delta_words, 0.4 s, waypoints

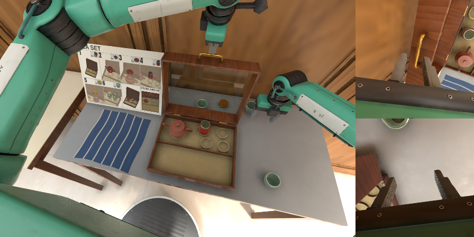R 347 604 371, -1 100 0, 98 1 -21, 71. L 107 325 476, 8 93 37, -21 38 -90, 29. Base. Camera 1507, -2 85 52, 100 2 0

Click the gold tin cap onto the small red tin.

R right 0 L left 1 down 29 away 6 tipaway 0 close 3 B500500500
